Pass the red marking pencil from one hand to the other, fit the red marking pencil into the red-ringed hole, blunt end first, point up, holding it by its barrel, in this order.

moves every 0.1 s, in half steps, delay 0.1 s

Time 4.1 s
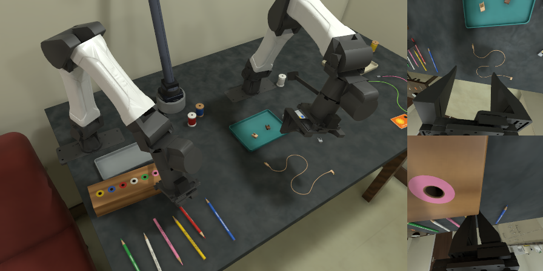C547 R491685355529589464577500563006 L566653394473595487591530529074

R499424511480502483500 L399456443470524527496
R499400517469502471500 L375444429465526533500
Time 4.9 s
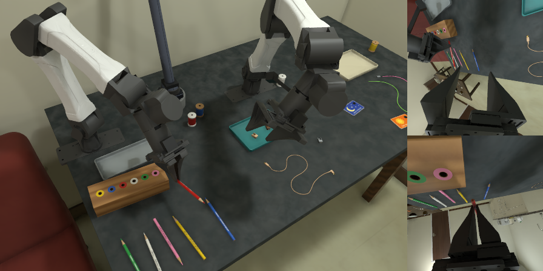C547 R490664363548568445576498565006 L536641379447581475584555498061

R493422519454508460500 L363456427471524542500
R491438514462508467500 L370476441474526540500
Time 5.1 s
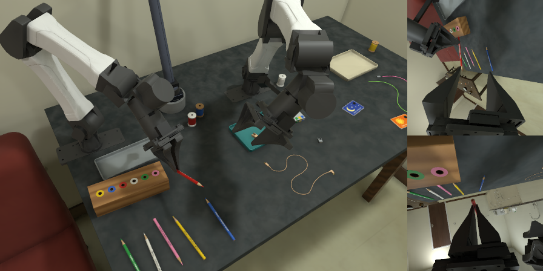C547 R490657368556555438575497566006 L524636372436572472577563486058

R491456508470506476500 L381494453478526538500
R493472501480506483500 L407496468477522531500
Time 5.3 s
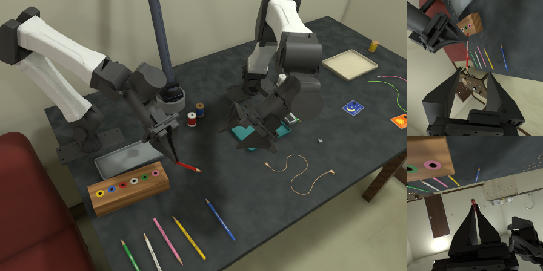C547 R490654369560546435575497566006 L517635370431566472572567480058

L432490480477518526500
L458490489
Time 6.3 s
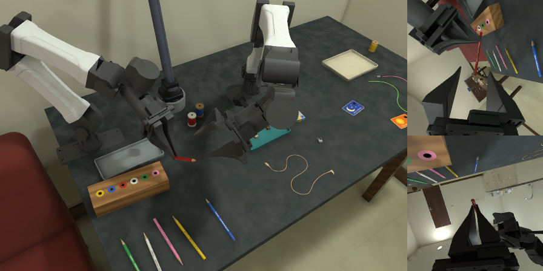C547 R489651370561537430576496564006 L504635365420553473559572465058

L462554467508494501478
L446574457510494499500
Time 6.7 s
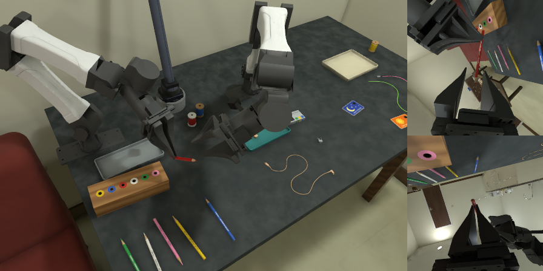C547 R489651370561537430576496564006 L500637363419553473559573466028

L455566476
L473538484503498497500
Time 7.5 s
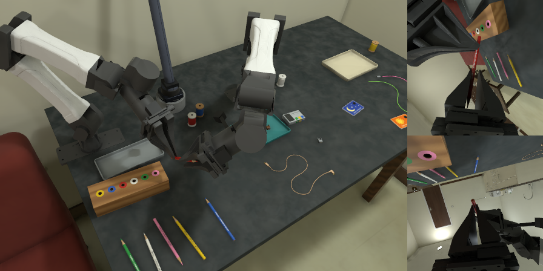C547 R489651370561538430576497564006 L493646361419553477558575469006

L501518486499496496500
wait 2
R499496499496500498522
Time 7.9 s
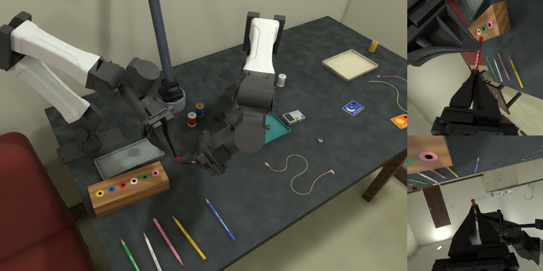C547 R489651370561538430576497564006 L492646361419553477558575469006

hold
hold
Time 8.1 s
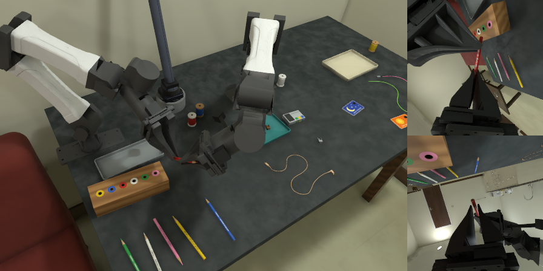C547 R489651370561538430576497565028 L493646361419554476559575469006

L502516487
R500496497497500500500
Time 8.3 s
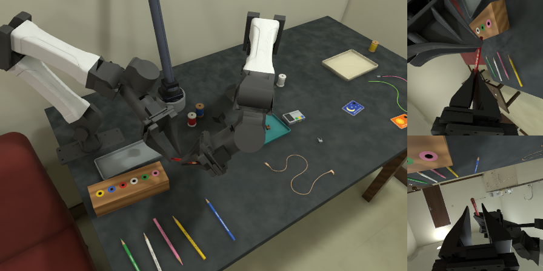C547 R489651370561538430576497565028 L493646361419554476559574469006

R504492480499500511500
R504490462501500523500
R485486441503498537500
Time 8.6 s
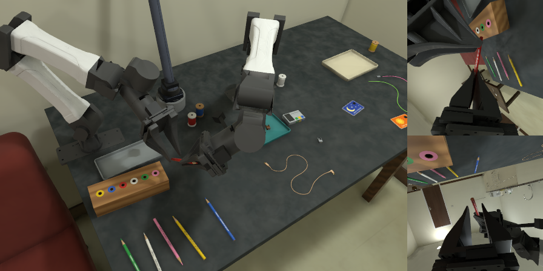C547 R488651369560538430577498564028 L493646360420554476559574469006

R460484431509496546500 L498514491499498499500
R427492439514492552500 L488514495492500494500
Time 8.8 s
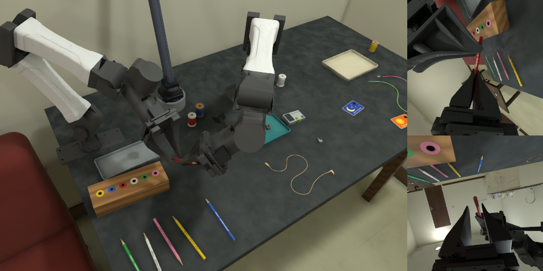C547 R489650364556543429578503563028 L493646360420554475559574468006

R396502443516492558500 L473516508488502487500
R371512448518492562500 L452522521483504475500
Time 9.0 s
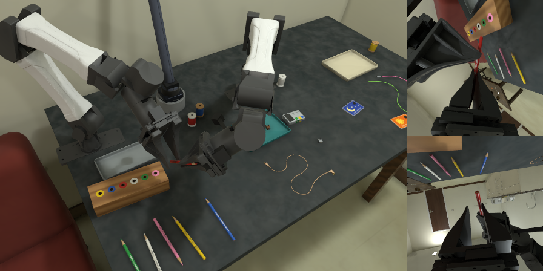C547 R487648360555550434575505566028 L491644358419551472558573463006

R353516454522492564500 L439526530479502465500
R338518459526492560500 L433516533477500459500
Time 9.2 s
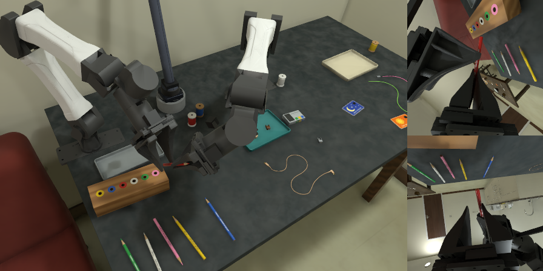C547 R483649358554557438572507569028 L487644357419550470558569458006

R332516465531492550500 L432510531473498457500
R329514473532492533500 L433518533473496454500
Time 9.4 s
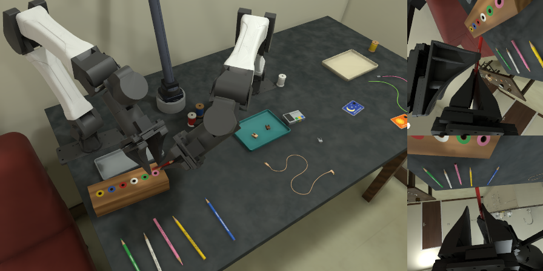C547 R475650357550567445569507572029 L479644356422551464562560450006

R328514484530494516500 L436530533476496452500
R330512493517498498500 L440536532476494449500
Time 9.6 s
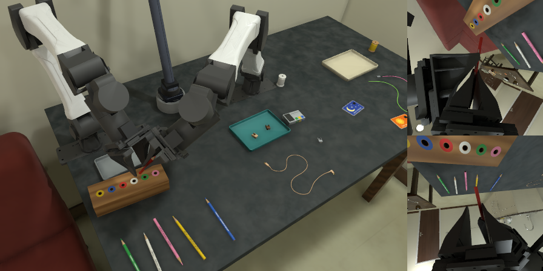C547 R466650355549574454566503575029 L471643355425551458566549443006

R339506499504502486500 L437542532475496447500
R375500528494494466500 L431528513465496451500
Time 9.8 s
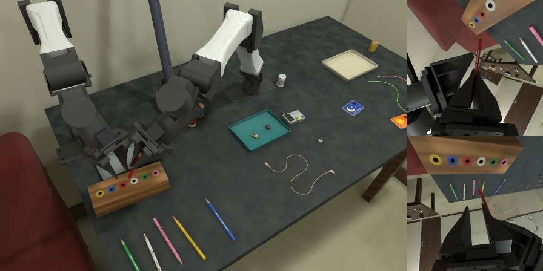C547 R452652353545578458570498571028 L464645357431555453570538440006

R408504553488488457500 L430520493453496456500
R429506558481490455500 L446542487460496461500
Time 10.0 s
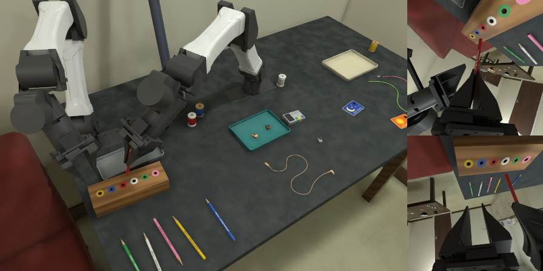C547 R438651351545576452575497566028 L459647361436559451573527438006

R448502556474492456500 L467568487471494464500
R470494545468492461500 L484574488485494474500
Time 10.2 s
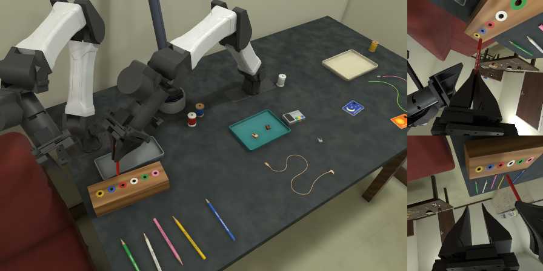C547 R427652355550569448578491562028 L451647363442559444575512435006

R489490536469490468500 L498570489494492484500
R508488525474488477500 L505556490501492492500
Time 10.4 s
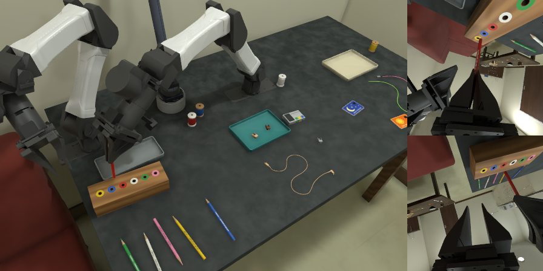C547 R422652358553562442579490561028 L449651363446560441576505435006

hold
hold
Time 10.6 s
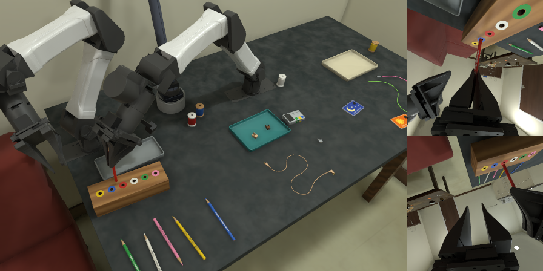C547 R421652359555557440578490562028 L450654363448561441577504436006

hold
L499524493
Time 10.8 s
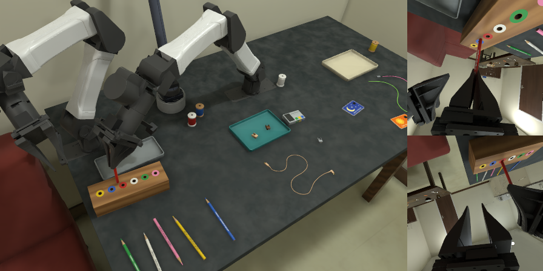C547 R422651360558554439576491565028 L450654362448561440577504436006

L499524493501498499500
R510502502499498493500
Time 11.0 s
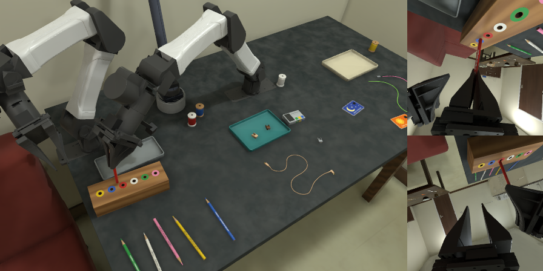C547 R422651360559553439575491565028 L450654362448561440577503436006

L500526494
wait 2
L512524492506500495500
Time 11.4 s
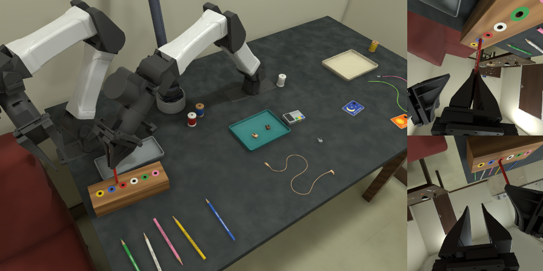C547 R423651360560553439575491566028 L450654362448561440577503436006

L523522490510502494500
L529520490513502491500
L533518489515502490500
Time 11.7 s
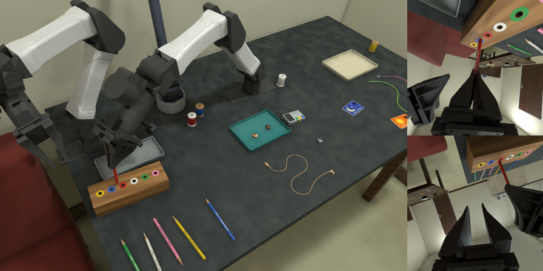C547 R423651360560553439575491566028 L451654362448562441577504436006

L526516490510500491500
L516518494
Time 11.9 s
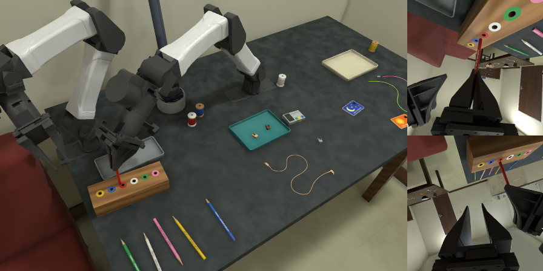C547 R423651360560553439575491566028 L453653360449563442577504437006

hold
hold
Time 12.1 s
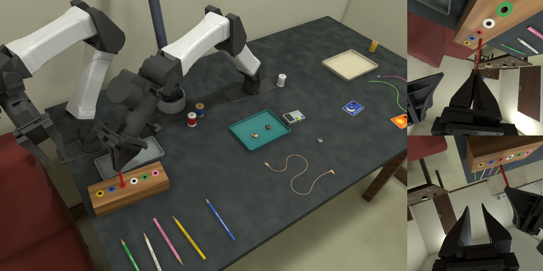C547 R423651360560553439575491566028 L454653359450564442578504437006

hold
hold
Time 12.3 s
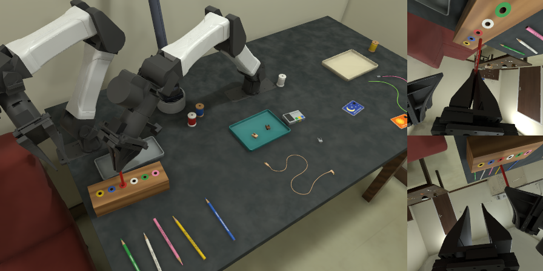C547 R423651360560553439575491566028 L455653359450565442578504437006

hold
hold
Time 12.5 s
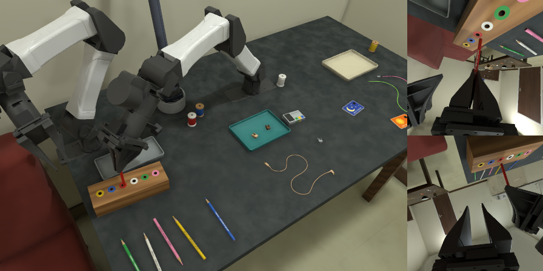C547 R423651360560553439575491566028 L455654360451565443578504437006

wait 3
L493512507503500497500
L485510513502498496500
L481516514
L481524514
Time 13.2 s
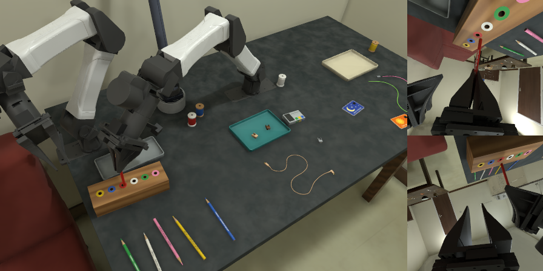C547 R423651360560553439575491566028 L454654360451565443578503437006

L484526512
hold
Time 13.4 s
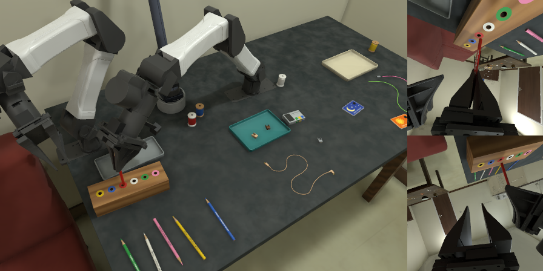C547 R423651360560553439575491566028 L453654361451565442578503437006

hold
hold
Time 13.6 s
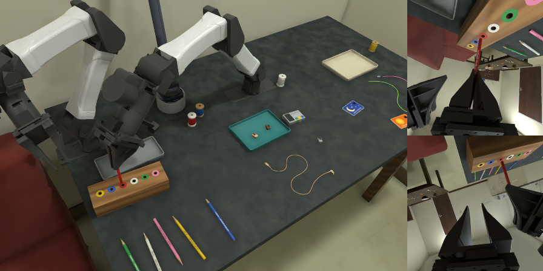C547 R423651360560553439575491566028 L452654362451565442578503437006

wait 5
L502512496499502496500
L503508495496506493500
L504532496499506490500
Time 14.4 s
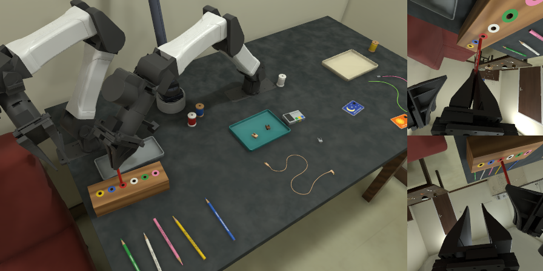C547 R423651360560553439575491566028 L452654362451565442578503437006

L506558498505506488500
L503566497
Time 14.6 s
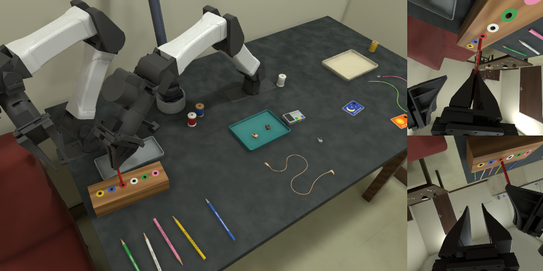C547 R423651360560553439575491566028 L452654362451565442577501436006

L500564494505502490500
L496554493503502495500
